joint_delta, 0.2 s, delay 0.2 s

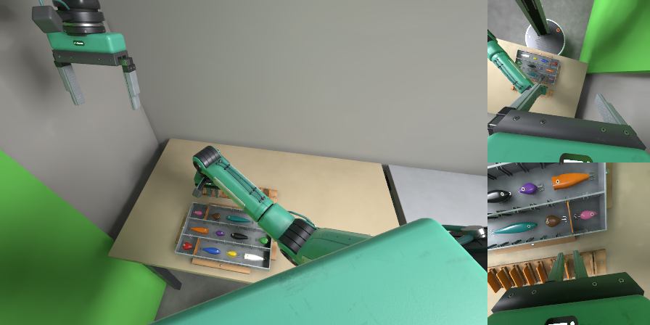R joints 27 -1 -29 74 12 -99 56, 597 -62 897, -1 0 -100, 47 88 0, 18. L joints 132 15 -131 83 140 -89 22, 583 116 1380, -24 13 -96, 41 91 2, 110. Torso joints 862. Base. Head -19 50. Camera 129 -24 1648, 60 -21 -77, -32 -95 0

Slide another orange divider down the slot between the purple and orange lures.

R544515523426518535458499 L501501500502500500501500 B500500500
